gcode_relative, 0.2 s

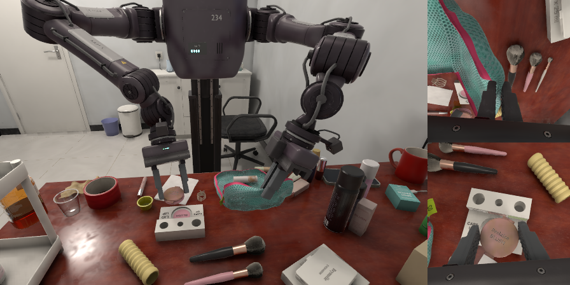R 533 -115 80, 55 17 -82, 29 -96 0, 51. L 612 92 131, 8 -42 -90, 100 1 9, 7. Base. Camera 960 -52 428, -89 8 -45, 9 100 -1

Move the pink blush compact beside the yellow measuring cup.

T1 G91 G1 X12.9 Y-47.8 Z-4.7 A0.0 B0.1 C-0.8 S41.2
T2 G91 G1 X0.0 Y0.0 Z0.0 A0.0 B0.0 C0.0 S5.9
